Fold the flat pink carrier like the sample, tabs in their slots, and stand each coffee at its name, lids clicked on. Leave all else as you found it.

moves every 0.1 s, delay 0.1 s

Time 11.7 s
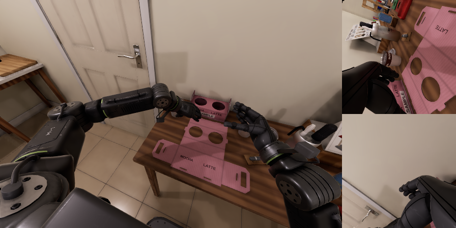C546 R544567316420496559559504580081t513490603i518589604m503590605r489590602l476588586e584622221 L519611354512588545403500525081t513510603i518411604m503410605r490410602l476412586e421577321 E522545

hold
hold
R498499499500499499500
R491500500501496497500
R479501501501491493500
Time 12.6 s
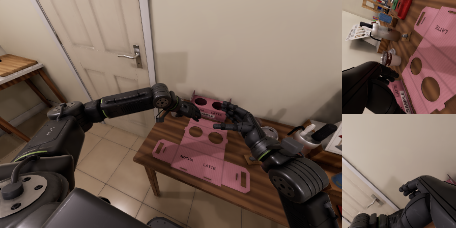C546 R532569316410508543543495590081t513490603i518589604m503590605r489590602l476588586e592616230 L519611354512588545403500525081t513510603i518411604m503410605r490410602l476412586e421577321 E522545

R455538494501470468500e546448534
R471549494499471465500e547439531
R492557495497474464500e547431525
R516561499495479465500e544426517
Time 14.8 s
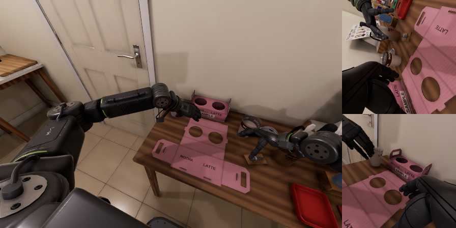C546 R572611318450587499498500600081t513490603i518589604m503590605r489590602l476588586e625554229 L519611354512588545403500525081t513510603i518411604m503410605r490410602l476412586e421577321 E522545

hold
hold
hold
Li499500500m500507500r500502500
Li498500500m500526495r500521501l501508504
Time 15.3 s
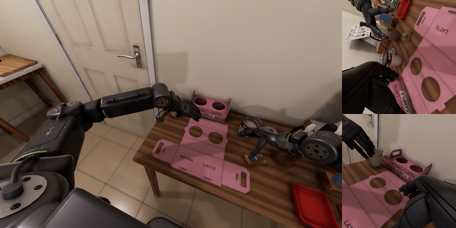C546 R571611317450587499498500600081t513490603i518589604m503590605r489590602l476588586e625554229 L519611354512588545403500525081t513510603i518411604m503412605r490410602l476412586e421577321 E522545

Li496500500m501545478r501546487l503534504
Li496500500m502544461r502551465l506553487
Lm501527463r502535454l505545465
Lm500509481r501513467l503523463
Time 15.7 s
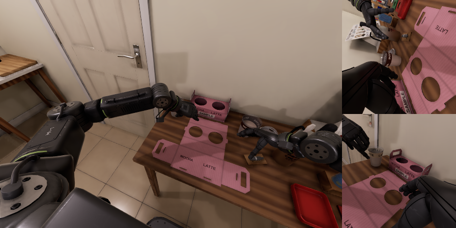C546 R571611317450587499498500600081t513490603i518589604m503590605r489590602l476588586e625554229 L519611354512588545403500525061t513510603i513412604m505462571r491465571l482464576e421577321 E522545

Lm501502494r501501484l500503477
Lm500500497l500500493
Rt501500500
Rt517510502i501506498m500503500r500501500 Lm500500498l501500498
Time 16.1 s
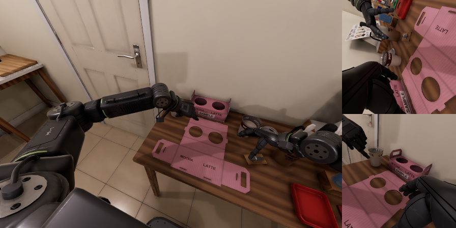C546 R571611317450587499498500600081t513490603i518589604m503590605r489590602l476588586e625554229 L519611354512588545403500525060t513511603i513412604m505463563r492466556l482468553e421577321 E522545

Rt542535496i502514493m500511497r499507497l499502499
Rt550560481i504526483m500524492r498513494l496506495
Rt530576465i504525481m500532484r497525485l493511491 Ll500500499
Rt497569462r497520488l492512488 Ll500500499
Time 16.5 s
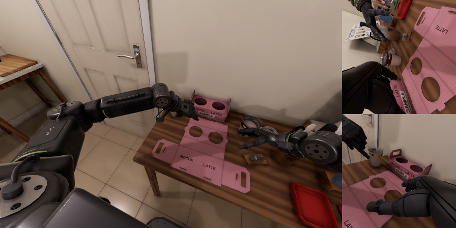C546 R571611317450587499498500600056t567543588i521611592m503613598r488604596l473592583e625554229 L519611354512588545403500525060t513511603i513412604m505463563r492466556l482467551e421577321 E522545

Rr498517487
Rm500505495r499509492l496506494
Rt491506498i500504496m500504496l498503496
R497501497500499499500t495502499l499502497 L503503499499501501500t500497501i500504501
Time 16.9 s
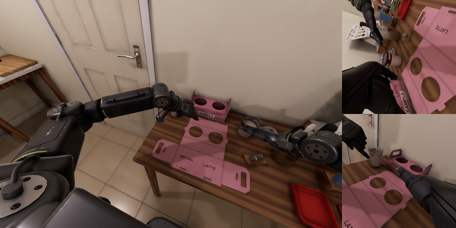C546 R571611317450587499498500600023t549586563i522617586m503626588r486621583l467601574e625554229 L519611354512588545403500525060t513511603i513412604m505463563r492466556l482468551e421577321 E522545

R488510491499495493500t497501500r500501499 L515517501493502503500t500492501i500509499
R479521484499491487500t499501499i500502497l499502498 L528532504486504505500t500489497i500512492
R472529479498488482500i500502497 L539543506482505506500t500489493i500510490
R470532477498487480500r500499500 L543547506480506506500t500489487i500508487
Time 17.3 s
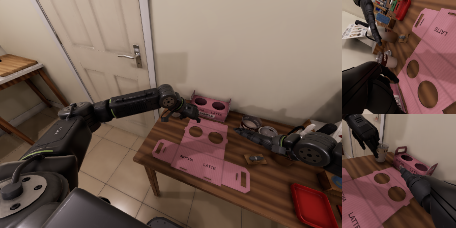C546 R566617313461592494490502599024t547587562i522619584m503628586r486622581l466604571e624554232 L526620355509594534404499529042t513499602i513426599m505463563r492466556l482468551e431580323 E522545

R468532476497487480500l500500499 L543548505480506506500t500492490i500503494
R468531476497487480500l500501499 L542548505480506506500i500503496
R468531476498487480500e487510533 L541547505482506506500t500498500i500501500
R469532477498487480500l500501499e485510536 L536544504484505505500t500494500i501507498m500500498r500500498l500500498
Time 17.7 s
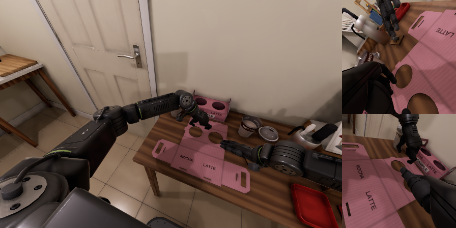C546 R557628305485598486476510597024t547587562i522619584m503628586r486621582l466604571e621557241 L540636356503599510407499536032t513491592i513431592m505463563r492466556l482468551e455586324 E522545

R472534479498489482500l500501499 L526536502489503504500t500499499i499500500m500500499r499500500l500500499
R476534482498490485500 L514528500494502502500t500495498i500505498m500500499r500500499
R483533488 L505521499t500502498i500497500m500500501r500500501l500500501
R490528493500496495500 L500517499i500498500
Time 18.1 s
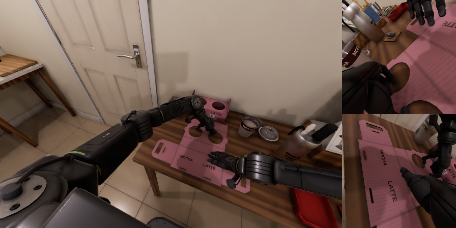C546 R549640299504599484468517593024t547587562i522619584m503628586r486621582l466604570e616562251 L547647356500600500408500539026t513488591i513435591m505463561r492466555l482468550e472587320 E522545

R496519497 L499511499
hold
hold
hold
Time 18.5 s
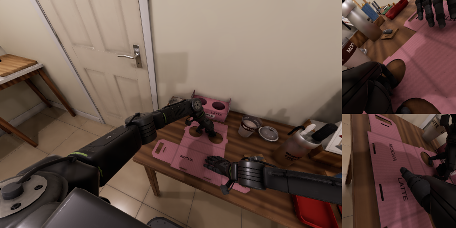C546 R548645299506599484467517593024t547587562i522619584m503628586r486621582l466604570e615566252 L547650357500600500408500539030t513490591i513432591m505463562r492466555l482467550e474588320 E522545

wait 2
Lt499500500
R500500500 Li499499500
hold
L499500499
hold
R500499499 Li499499500
Lt499499500
Li500499500
Lt501495500i501505500
Lt501495500
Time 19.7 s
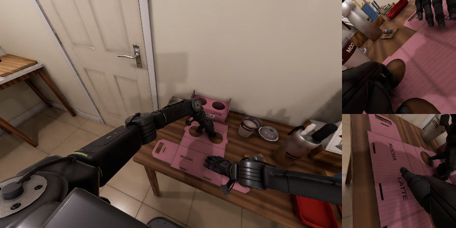C546 R549644299506599484467517593024t547587562i522619584m503628586r486621582l466604570e615566252 L547650357500600500408500539029t512489591i513432591m505463562r492466555l482467550e474588320 E522545

Lt501495500
Lt501496500i501505501
Li500505501
hold
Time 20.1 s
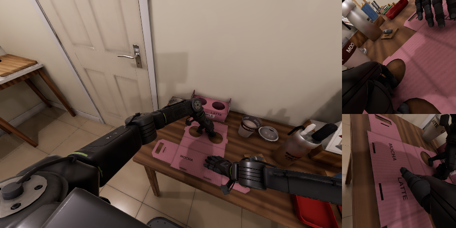C546 R549644299506599484467517593024t547587562i522619584m503628586r486621582l466604570e615566252 L547650357500600500408500539020t514484591i514438591m505463562r492466555l482467550e474588319 E522545

Lt500499500i500505500
Lt500498500i501505500
Lt500498500i501505500
Li500501500
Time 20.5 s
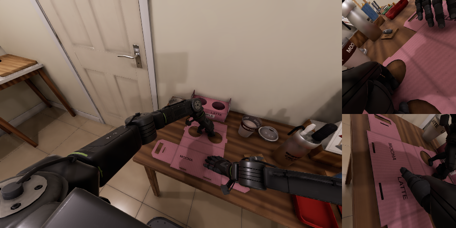C546 R549644299506599484467517593024t547587562i522619584m503628586r486621582l466604570e615566252 L547650357500600500408500539017t514482591i514442592m505463562r492466555l482467550e474588320 E522545

Lt500496498i500504498m500500499r500500499l500500499
Lm500500498r500500498l500499498
Lt500495498i501506498m500500497
Li501507498r500500498l501500498
Lt500495498i501508498m500500498r500500498l500500498
Lt500494498m500500498
Lt500493498i501509497m500500498r500499498
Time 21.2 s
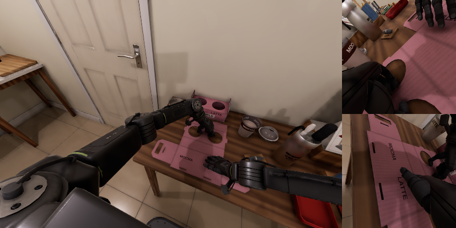C546 R549644299506599484467517593024t547587562i522619584m503628586r486621582l466604570e615566252 L547650357500600500408500539017t514482591i514441592m505463558r492466552l482467547e474588320 E522545

Lt501492498i502510497m500500498l500499499
R499501500
R500506499 Lt501491497i502511496m500500498r500500498l501499498
R500510498 Lt501490496i502512495
R500513497 L499497498
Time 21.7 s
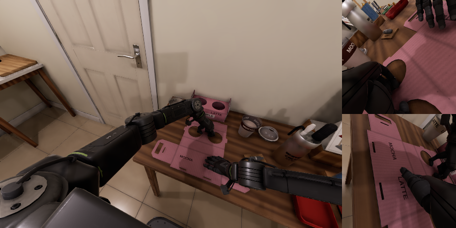C546 R549646299506599484467517593024t547587562i522619584m503628586r486621582l466604570e615566252 L547650357500600500408500539017t514482591i515442592m505463556r492465550l482466545e474588320 E522545

R500511497 L499493498502500499500t501488496i502513495m500499499r499499499l500500499
R500508497 L499488498505500498500
Rm501499502 L498483497509500496500t500490496i501511495m500499498r500499498l500500499
Ri501501498m501499502 L497478495514500494500t500491497i501509496r500499498l500499499e462499509
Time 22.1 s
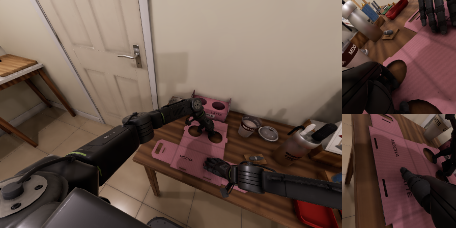C546 R549649298505599485467516593026t547587562i522620583m503631582r486621582l466604570e615569251 L547647357502600505408500539017t514482592i514442592m505462555r491464549l482466544e469588321 E522545

Ri501501498 L496472493518500492500t500493497i501508497m500500498
Ri501501498m501497504 L495469489521500491500
Ri501501498 L494467485522500490500i501507497l500500499
Ri501501497m501496505 L493468481522500490500
